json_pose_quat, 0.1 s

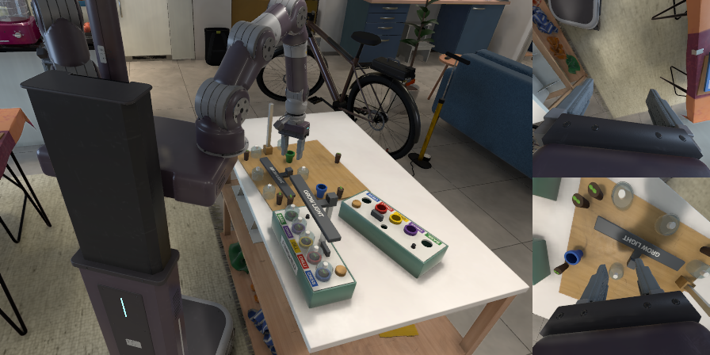R 401 -332 132, -7 -4 -100, 31 95 -6, 48. L 337 463 295, 0 0 -100, 0 100 0, 94. Base. Camera -691 -436 803, 80 14 -58, 22 -97 6
{"right": {"position": [0.401, -0.332, 0.132], "rotation": [0.034, -0.157, -0.987, 0.025], "gripper": 0.048}, "left": {"position": [0.337, 0.463, 0.295], "rotation": [0.001, 0.000, -1.000, 0.000], "gripper": 0.094}, "base": [0.000, 0.000, 0.000]}

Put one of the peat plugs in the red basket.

{"right": {"position": [0.430, -0.273, 0.131], "rotation": [0.019, -0.208, -0.978, 0.016]}}
